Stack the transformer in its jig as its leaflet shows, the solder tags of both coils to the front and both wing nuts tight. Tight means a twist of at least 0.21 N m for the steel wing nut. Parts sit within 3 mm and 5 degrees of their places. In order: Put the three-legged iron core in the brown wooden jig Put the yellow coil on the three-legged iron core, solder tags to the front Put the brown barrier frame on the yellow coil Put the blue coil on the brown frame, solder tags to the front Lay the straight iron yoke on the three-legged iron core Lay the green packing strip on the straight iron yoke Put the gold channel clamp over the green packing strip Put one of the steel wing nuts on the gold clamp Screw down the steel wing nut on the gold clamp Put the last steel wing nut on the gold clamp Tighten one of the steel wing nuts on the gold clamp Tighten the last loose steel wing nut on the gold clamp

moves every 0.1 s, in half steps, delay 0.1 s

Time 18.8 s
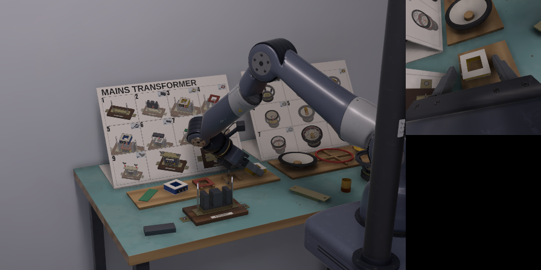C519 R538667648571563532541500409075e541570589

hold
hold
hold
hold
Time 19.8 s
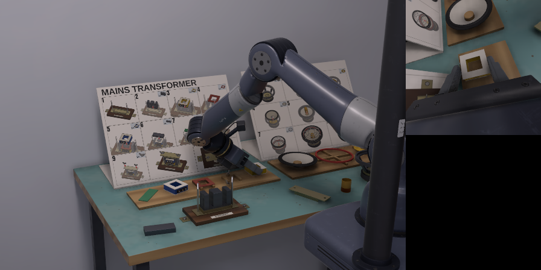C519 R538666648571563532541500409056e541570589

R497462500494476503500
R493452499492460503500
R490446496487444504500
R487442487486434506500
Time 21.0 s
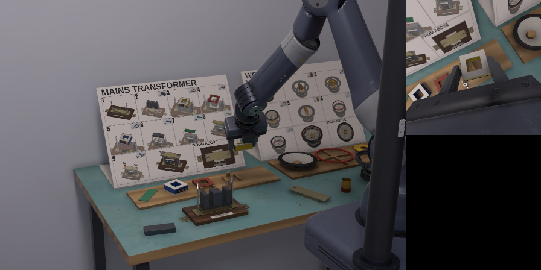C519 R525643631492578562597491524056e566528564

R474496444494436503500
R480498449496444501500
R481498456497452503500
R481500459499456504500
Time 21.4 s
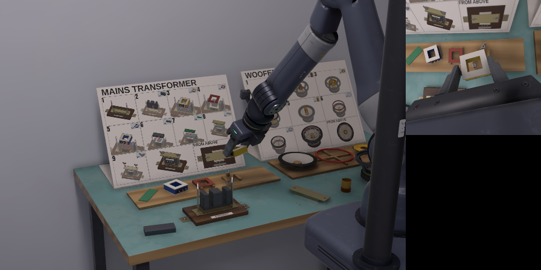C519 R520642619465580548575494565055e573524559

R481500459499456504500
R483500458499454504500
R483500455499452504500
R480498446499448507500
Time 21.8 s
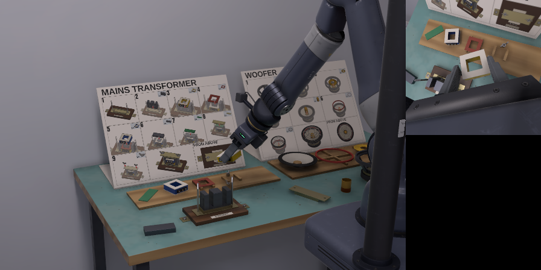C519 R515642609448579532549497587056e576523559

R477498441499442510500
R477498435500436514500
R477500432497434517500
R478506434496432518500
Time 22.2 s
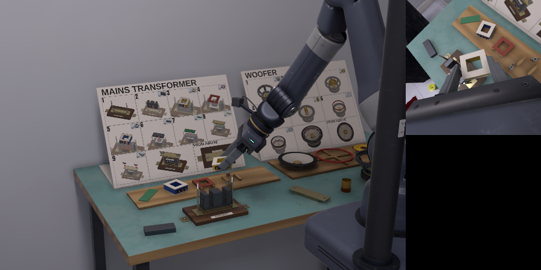C519 R510642595433574504505499600056e576524562

R484516442496438518500
R491526455495452517500
R495532470494466511500
R498530484496480507500
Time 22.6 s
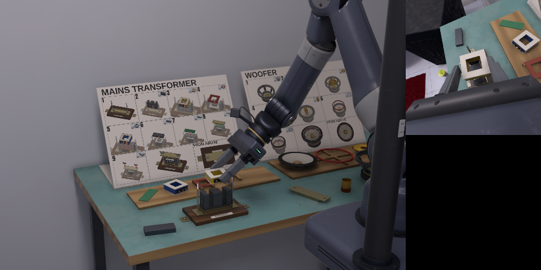C519 R507646584429565473465501594055e571530571

R500522494499492504500
R501512499
hold
R501498499500500500500
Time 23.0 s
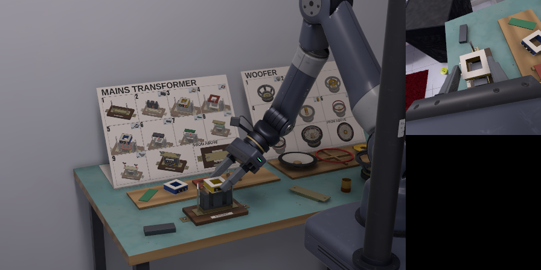C519 R506650583429563468459501591055e567535577

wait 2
R500500503499500501500
R500502503
R500506500497498500500
R501508499
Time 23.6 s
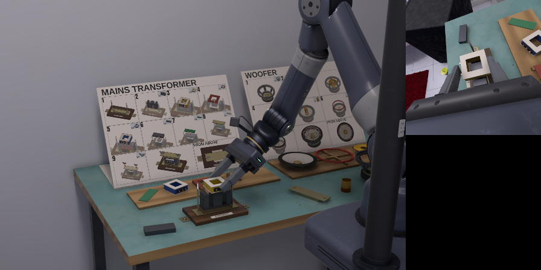C519 R506651583429563467459501591055e567535578

R503508500500500500500
R503508500
R501508499
R501508499
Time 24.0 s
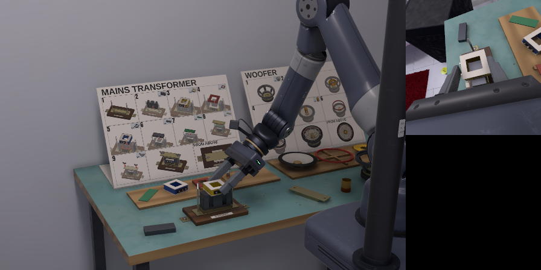C519 R506653583430563466458502591055e566537579

R503510500
R503510500
R501508499
R501508499
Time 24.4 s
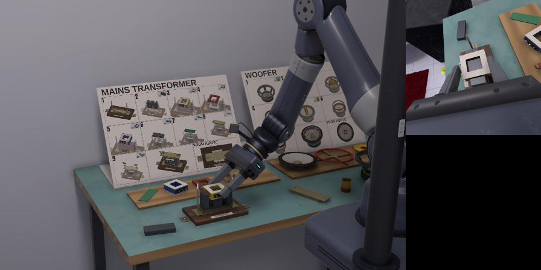C519 R506655583430563466458502591055e565538581

R501508499
R503508500
R503508500
R501510499
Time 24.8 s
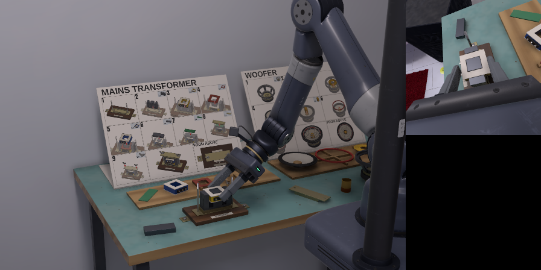C519 R506657583430563466458502591055e564540582

R500510500
R503508500
R503508500
R501508499
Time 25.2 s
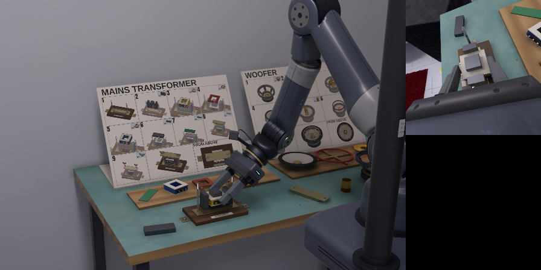C519 R506660583430563466458502591055e562542583

R500508500
R501508499
hold
R501498499
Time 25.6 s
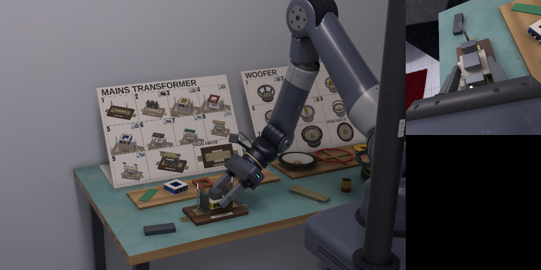C519 R506662583429562466458502591056e561544585

hold
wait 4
R501498499500500500515
R503498500500500500510
hold
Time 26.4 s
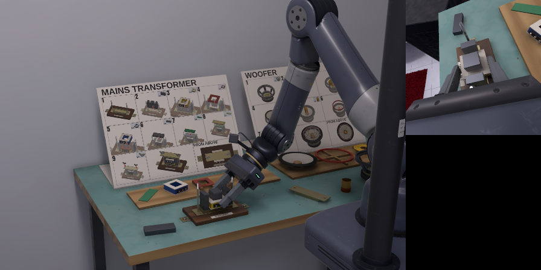C519 R506662583430563467458502591056e561543584

hold
hold
R501492499
R501484499
R500466506
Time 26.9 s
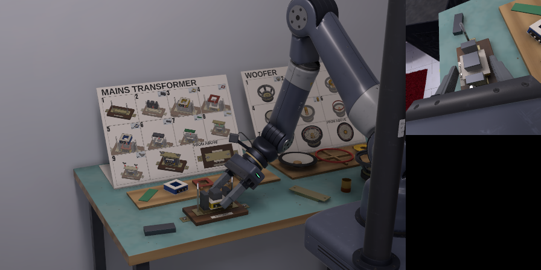C519 R506661583430563466458502591065e562543584

R497446517500500503503
R495438537499500504500
R492442559499500504497
R491458586500500506500
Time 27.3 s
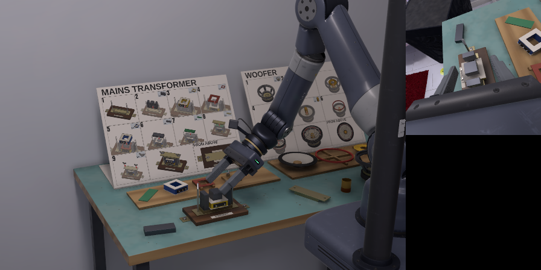C519 R505651587429562466458502591069e567537580

R488478609499500507500
R488502612497500506500
R490522608500500506500
R491538586500500506500
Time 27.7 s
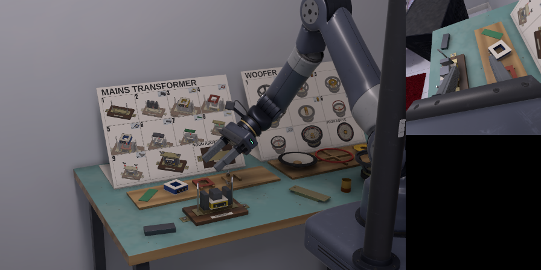C519 R502646609426558465458501591063e570542588

R495548562499502504503
R499544535500502503500
R500532514500500503495
R500518503
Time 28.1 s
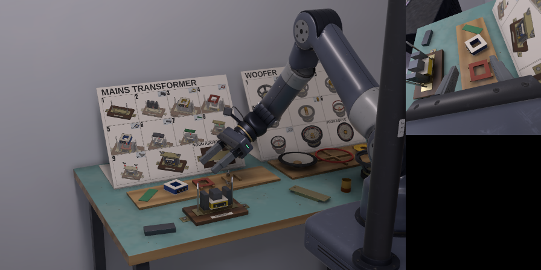C519 R501656623425556465458501591066e568555599

hold
hold
hold
hold
R497502497
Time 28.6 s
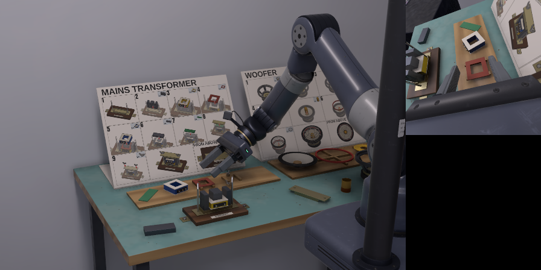C519 R501658624424555465458500591061e567557601

R493506496
R489514494503502500500
R486518492
R491520492
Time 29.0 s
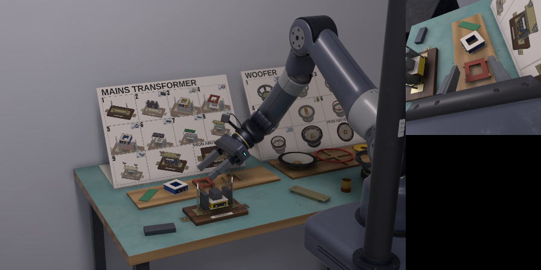C519 R498661623424556466459500591061e566558601

R497520497
R500516500
R501508499
hold
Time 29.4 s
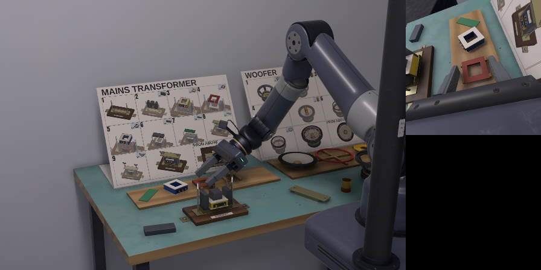C519 R497665623424556466459499591061e564561602

hold
R501500499500500500480
hold
hold
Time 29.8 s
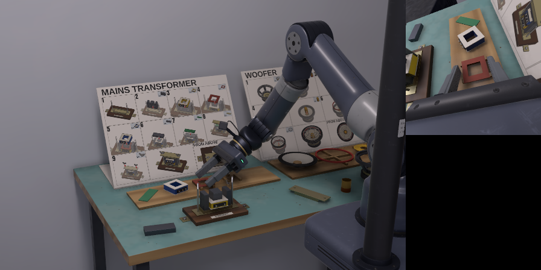C519 R497665623424556466459499591052e564561602

hold
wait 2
R501492499
R501482499
R503462497
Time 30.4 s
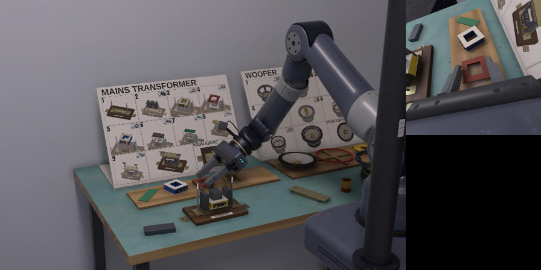C519 R497665623424556466459499591050e564561602

R503444491
R504432476
R508434455
R513448426
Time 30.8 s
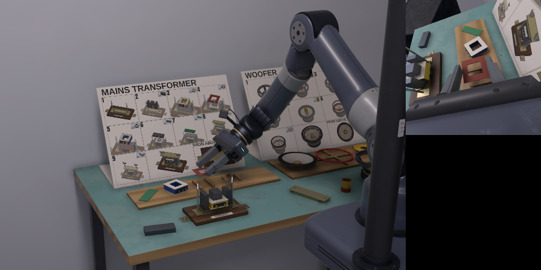C519 R498654620424556466459499591050e566553597

R517470405
R520486391497500500500
R522498387
R520510399499498499500
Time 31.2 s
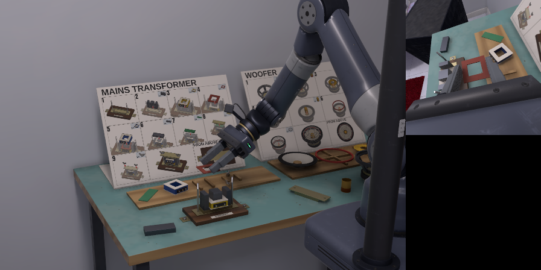C519 R501647601424556466459500591050e568541586

R519516421
R514516452
R507514476
R503508489
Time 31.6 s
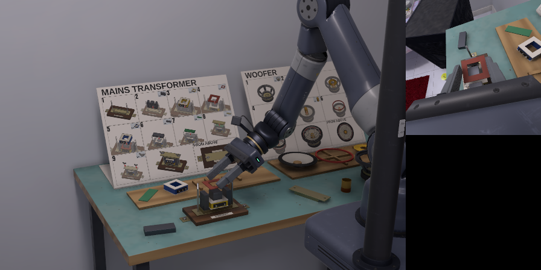C519 R504650584425556466459500591050e566537581

hold
hold
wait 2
R501500501
R501502501501502501500
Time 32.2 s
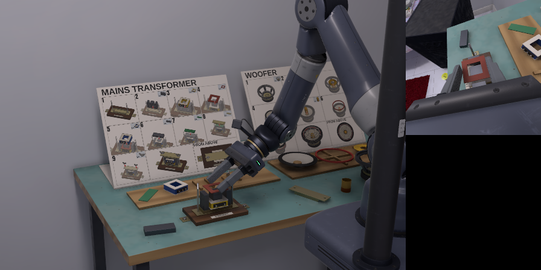C519 R505651583425556465459501591050e566538581

R503502503
R503506500
R501508501
R500508500
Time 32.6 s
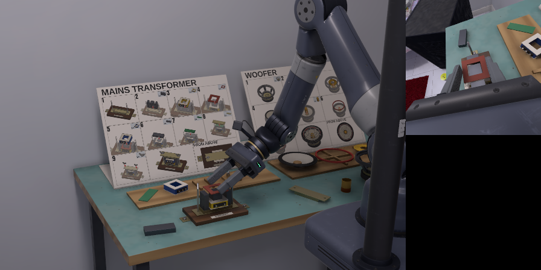C519 R505652583424556466460500591050e565539582

R501510499
R501510499
R503508500
R503508500
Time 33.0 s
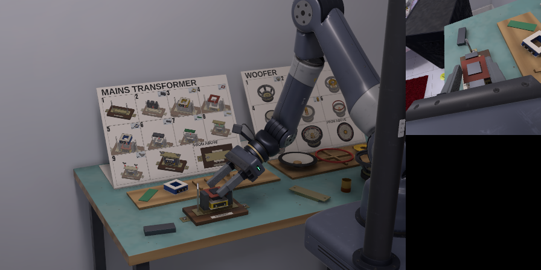C519 R505654583424556466459500591050e564540583

R501510499
R501510499
R501510499
R501508501
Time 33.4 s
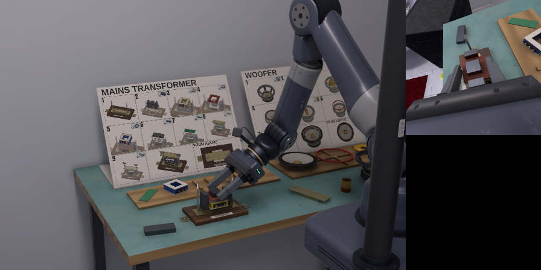C519 R505657583424556466460500591050e563542584

R503508500
hold
R501504499503500500500
R501500499501500499500
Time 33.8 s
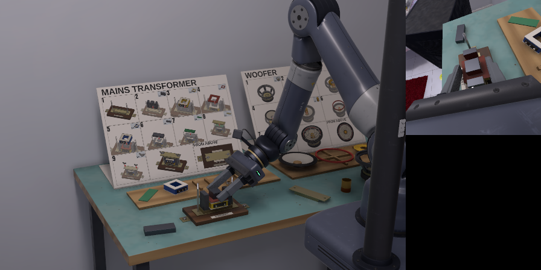C519 R505658583424555466460500591050e563543585

hold
hold
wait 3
R503500500501500501514
R503500500501500501510
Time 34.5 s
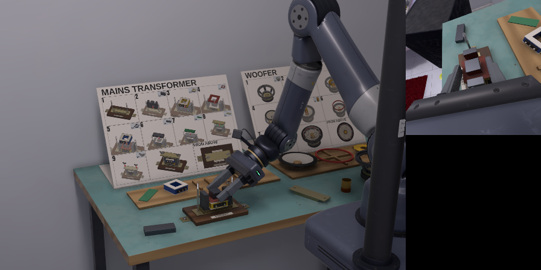C519 R505658583424556467460500591050e563543585

R501500499
hold
R501494499
R503488500
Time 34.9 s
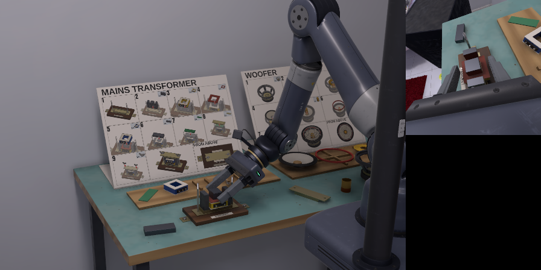C519 R505658583424556467460499591060e563543585

R499476504500498500500
R493462510500496500500
R482454521500492500500
R472454537499488501500
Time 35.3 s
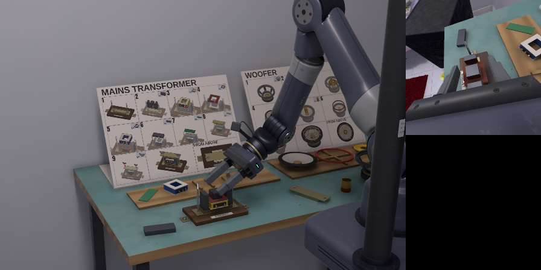C519 R503652585425556465458499591060e565540583

R461464554499486501505
R453476568501484501500
R448490573501484501503
R448498575500484500500
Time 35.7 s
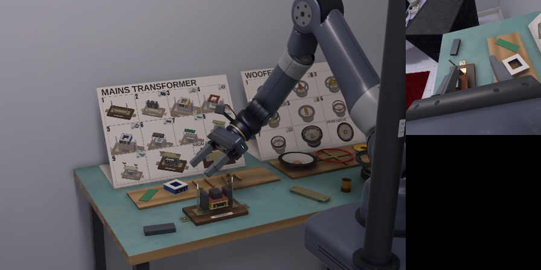C519 R494645598429555457447499585065e564541584

R451510570500484500500
R458526563499484501500
R467540548499486501503
R476548536501488501500
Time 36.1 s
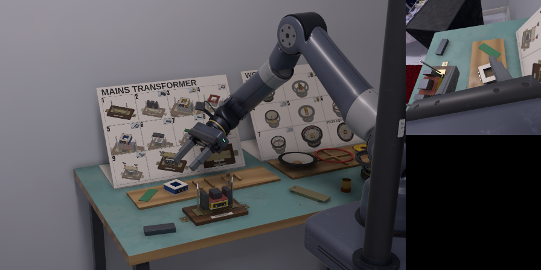C519 R483649612435555447437500578063e558555593

R486544520501492501500
R496534510
R500518503501500501500
hold
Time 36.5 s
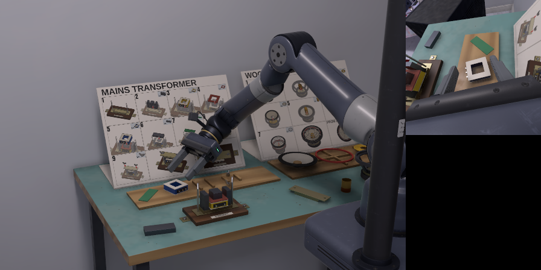C519 R481658616438555444433500574066e554568599

hold
R501498499500500500500
hold
R500500497
R499504496
R493512493
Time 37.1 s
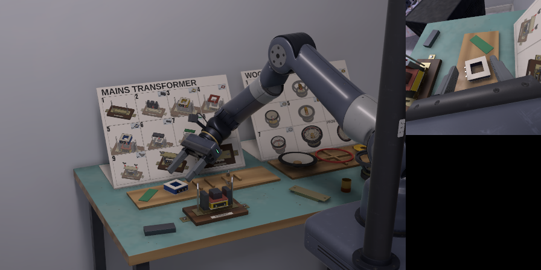C519 R480659616438555444433499574066e553568599

R489522489499498501500
R491526489
R496524493
R499518496
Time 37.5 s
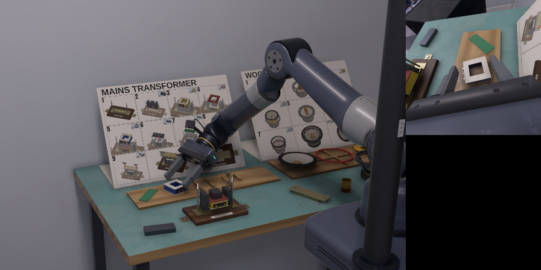C519 R478663615438554443432500574066e551572600

R501512499
R503506500500500500500
hold
hold
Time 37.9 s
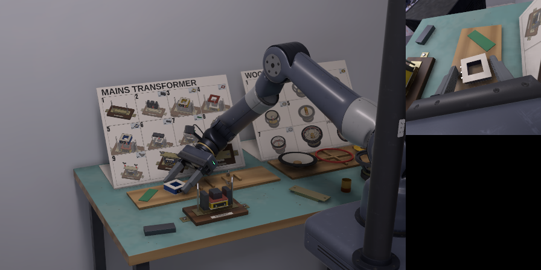C519 R478667614438554443432500574066e550574600

R501498499500500500479
hold
hold
hold
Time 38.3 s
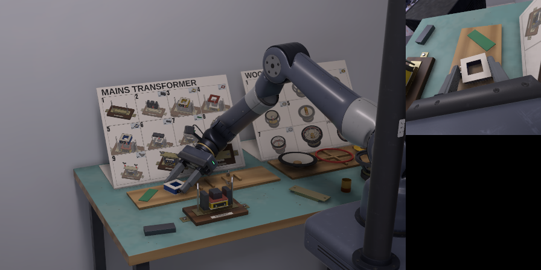C519 R478667614438554443432500573056e550575600

hold
hold
R503492500
R503484497500502500500
R506464494500504500500
